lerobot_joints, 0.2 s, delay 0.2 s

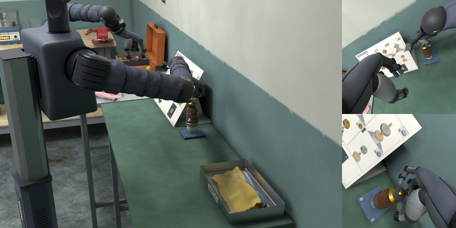R joints 69 5 -79 71 37 -69 57, 633 75 161, 0 0 -100, 98 21 0, 20, tips 8 23 106, 25 71 108, 6 44 75, -10 40 67, -21 39 60. L joints 117 64 -98 139 75 -80 77, 422 199 363, 0 -5 -100, -100 0 0, 33, tips 16 -22 125, 24 -71 126, 6 -71 126, -10 -40 66, -22 -39 59. Torso joints 817. Base. Camera -378 -1454 843, 47 80 -37, 86 -51 -2
{"right_j1.pos": 69.2, "right_j2.pos": 4.8, "right_j3.pos": -78.7, "right_j4.pos": 71.1, "right_j5.pos": 37.1, "right_j6.pos": -69.4, "right_j7.pos": 56.7, "right_grip.pos": 21, "right_thumb_x.pos": 8.4, "right_thumb_y.pos": 22.9, "right_thumb_z.pos": 106.5, "right_index_x.pos": 25.4, "right_index_y.pos": 71.3, "right_index_z.pos": 107.6, "right_middle_x.pos": 6.1, "right_middle_y.pos": 44.1, "right_middle_z.pos": 75.2, "right_ring_x.pos": -9.5, "right_ring_y.pos": 40.4, "right_ring_z.pos": 67.0, "right_little_x.pos": -20.8, "right_little_y.pos": 39.4, "right_little_z.pos": 60.0, "left_j1.pos": 117.1, "left_j2.pos": 64.4, "left_j3.pos": -97.8, "left_j4.pos": 138.6, "left_j5.pos": 75.3, "left_j6.pos": -80.3, "left_j7.pos": 77.2, "left_grip.pos": 35, "left_thumb_x.pos": 15.5, "left_thumb_y.pos": -22.4, "left_thumb_z.pos": 124.6, "left_index_x.pos": 23.5, "left_index_y.pos": -70.7, "left_index_z.pos": 125.6, "left_middle_x.pos": 6.3, "left_middle_y.pos": -70.8, "left_middle_z.pos": 125.5, "left_ring_x.pos": -9.8, "left_ring_y.pos": -40.0, "left_ring_z.pos": 65.9, "left_little_x.pos": -21.6, "left_little_y.pos": -39.0, "left_little_z.pos": 59.4, "t1.pos": 817.1, "forward.pos": 0.0, "left.pos": 0.0, "turn_left.pos": 0.0}

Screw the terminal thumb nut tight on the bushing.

{"right_j1.pos": 69.2, "right_j2.pos": 4.9, "right_j3.pos": -78.7, "right_j4.pos": 71.1, "right_j5.pos": 37.1, "right_j6.pos": -69.4, "right_j7.pos": 56.7, "right_grip.pos": 4, "right_thumb_x.pos": 4.8, "right_thumb_y.pos": 34.8, "right_thumb_z.pos": 105.5, "right_index_x.pos": 28.7, "right_index_y.pos": 59.3, "right_index_z.pos": 106.1, "right_middle_x.pos": 6.1, "right_middle_y.pos": 44.1, "right_middle_z.pos": 74.4, "right_ring_x.pos": -9.6, "right_ring_y.pos": 40.5, "right_ring_z.pos": 66.2, "right_little_x.pos": -20.6, "right_little_y.pos": 39.3, "right_little_z.pos": 60.0, "left_j1.pos": 117.1, "left_j2.pos": 64.4, "left_j3.pos": -97.8, "left_j4.pos": 138.6, "left_j5.pos": 75.2, "left_j6.pos": -80.3, "left_j7.pos": 77.3, "left_grip.pos": 35, "left_thumb_x.pos": 15.4, "left_thumb_y.pos": -22.1, "left_thumb_z.pos": 124.6, "left_index_x.pos": 23.9, "left_index_y.pos": -71.2, "left_index_z.pos": 125.6, "left_middle_x.pos": 6.3, "left_middle_y.pos": -70.8, "left_middle_z.pos": 125.5, "left_ring_x.pos": -9.9, "left_ring_y.pos": -40.5, "left_ring_z.pos": 65.7, "left_little_x.pos": -21.2, "left_little_y.pos": -39.2, "left_little_z.pos": 59.1, "t1.pos": 817.1, "forward.pos": 0.0, "left.pos": 0.0, "turn_left.pos": 0.0}
